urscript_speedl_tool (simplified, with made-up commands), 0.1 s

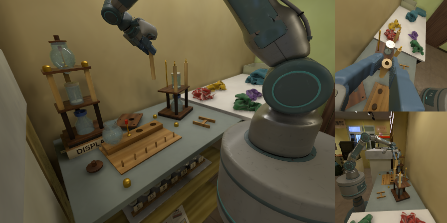R -77 35 839, 51 65 56, 76 -3 -65, 21. Base. Camera 453, -2 41 91, 100 6 0

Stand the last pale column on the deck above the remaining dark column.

speedl(in_tool([0.269, -0.072, 0.094, -0.01, 0.03, 0.10]), a=5)
rq_move(225)
set_base([0.000, 0.000, 0.00])
